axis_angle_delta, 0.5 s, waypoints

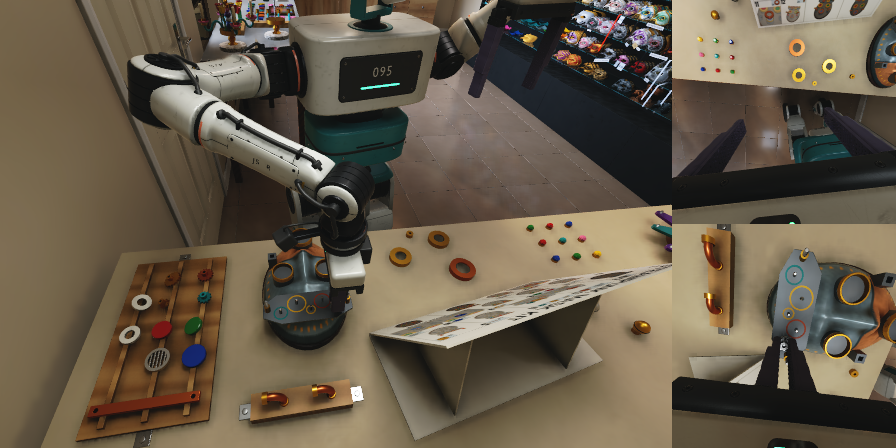R 507 -245 99, -1 0 -100, -97 23 0, 12. L 332 170 379, 0 0 -100, 0 -100 0, 128. Base. Camera 791 -383 610, -65 29 -70, 38 93 4

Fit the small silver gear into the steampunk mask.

right position: 0.0 0.0 -0.2; rotation: 0.70 -0.71 -0.11 0.1; gripper: 2.7
left position: 0.0 0.0 0.0
base: 0.0 0.0 0.0
